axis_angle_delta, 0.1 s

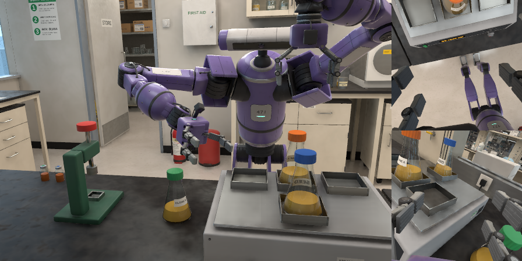R 628 -138 1076, 79 59 -17, 61 -79 8, 104. L 548 116 1249, 0 0 -100, 0 -100 0, 128. Camera 1524 -11 1390, -94 -19 -27, -18 98 -3

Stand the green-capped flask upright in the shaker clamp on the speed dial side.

right position: -0.5 -3.6 -1.3; rotation: -0.01 0.05 -1.00 9.0
left position: 0.0 0.0 0.0
